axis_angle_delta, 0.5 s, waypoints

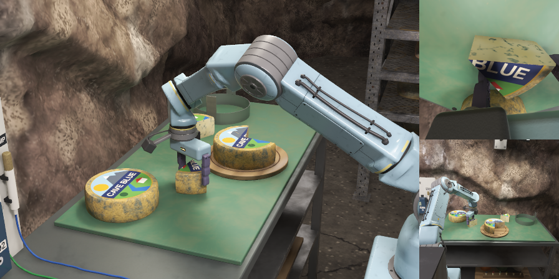R 651 -140 55, 0 1 -100, -90 43 1, 72. Camera 100 1099 733, 33 -85 -40, -93 -36 -1

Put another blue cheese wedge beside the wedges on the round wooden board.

position: 0.0 0.0 0.0; gripper: 6.2
